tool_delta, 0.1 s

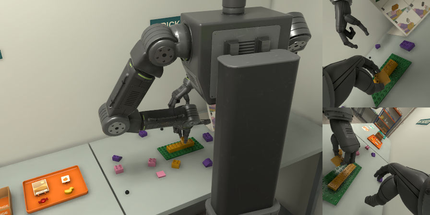R 65 665 1252, -1 100 0, -93 -1 -36, 54, tips 13 6 104, 19 72 106, 5 72 105, -9 34 55, -18 33 50. L 74 733 1114, -3 100 5, 24 5 -97, 26, tips 12 -19 104, 20 -57 105, 5 -58 106, -9 -35 48, -18 -35 43. Base. Camera 817, -2 46 89, 100 3 0

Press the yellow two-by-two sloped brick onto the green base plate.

R501500500500500500501t500500500i500500500m500500500r500500500l500500500 L550462508496500481485t503469488i498516495m500516494r500500500l500501501 B500500500
